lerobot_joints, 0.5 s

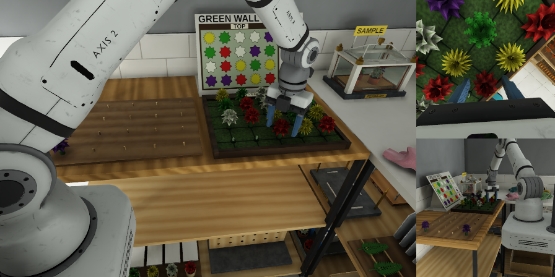R joints 57 46 87 0 46 -15, 390 -517 62, 0 -1 -100, -68 -74 0, 68. Torso joints 512. Base. Camera -199 -246 499, 78 -7 -62, -8 -100 2
{"j1.pos": 57.4, "j2.pos": 46.4, "j3.pos": 86.9, "j4.pos": -0.2, "j5.pos": 46.2, "j6.pos": -14.6, "grip.pos": 62, "t1.pos": 512.4, "forward.pos": 0.0, "left.pos": 0.0, "turn_left.pos": 0.0}

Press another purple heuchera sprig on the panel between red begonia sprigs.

{"j1.pos": 55.8, "j2.pos": 41.2, "j3.pos": 89.1, "j4.pos": -0.3, "j5.pos": 49.2, "j6.pos": -13.0, "grip.pos": 62, "t1.pos": 512.3, "forward.pos": 0.0, "left.pos": 0.0, "turn_left.pos": 0.0}
